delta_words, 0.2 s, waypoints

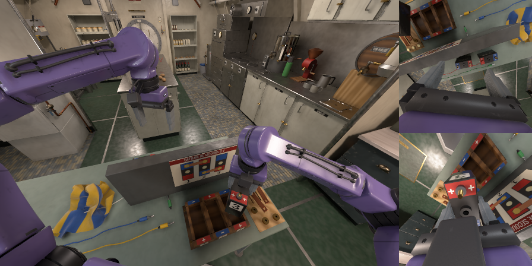R 138 430 221, 0 100 0, -93 0 37, 56. L -143 269 359, 0 100 0, -98 0 21, 94. Base. Head 12 41. Camera 693, 0 66 76, 100 0 0

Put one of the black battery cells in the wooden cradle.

R right 7 down 56 away 11 ccw 23 close 15 L near 1 B500500500
